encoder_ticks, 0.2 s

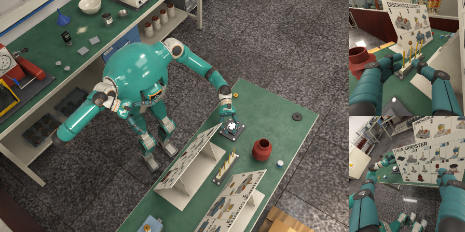R joints 37 87 36 143 -79 70 -33, 379 -193 369, 66 56 -51, 41 -83 -38, 126, tips 0 -75 146, 12 74 147, -12 74 147. L joints 43 38 -7 111 -128 47 -97, 622 137 155, 75 -60 -27, -63 -78 -2, 19, tips 0 19 146, 12 -17 147, -12 -18 147. Torso joints 423. Base. Camera 1130 -560 1531, -47 33 -82, 66 75 -8
2469,3042,2463,3671,1153,2840,1675,126,0,-75,146,12,74,147,-12,74,147,2533,2479,1969,3314,595,2583,946,19,0,19,146,12,-17,147,-12,-18,147,423,0,0,2048

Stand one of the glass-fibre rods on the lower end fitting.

2468,3042,2463,3671,1153,2840,1674,126,0,-75,146,12,74,147,-12,74,147,2479,2401,1964,3305,510,2461,924,19,0,19,146,12,-18,147,-12,-18,147,423,0,0,2048
